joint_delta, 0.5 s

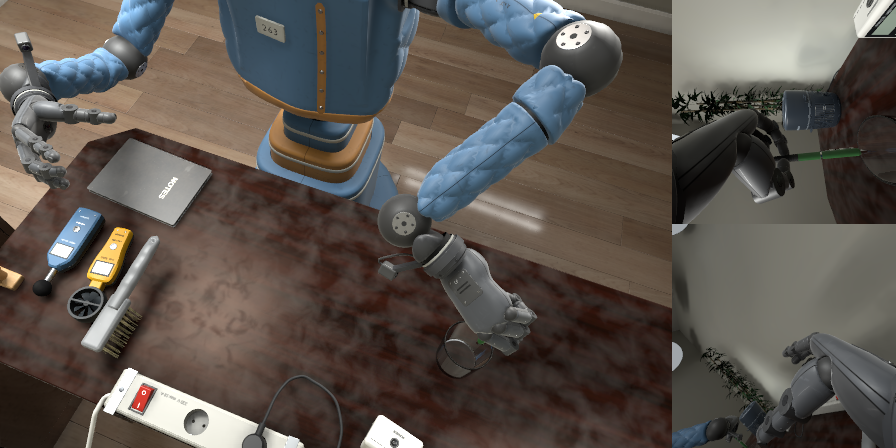R joints 35 23 -3 104 98 -49 30, 578 -148 1055, -5 100 4, 97 4 24, 96, tips 17 -13 122, 29 106 124, 6 107 125, -18 107 121. L joints 126 46 -139 97 -138 99 -109, 575 520 958, -27 79 -56, -83 -48 -28, 0, tips 18 -34 107, 25 -54 109, 6 -44 67, -13 -42 60. Torso joints 265. Camera 881 339 1613, -48 -15 -87, -35 93 3

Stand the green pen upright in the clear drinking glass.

R498499500497502499495500 L381492530460453490558500t501497499i500502498m500500500r500500500 T502
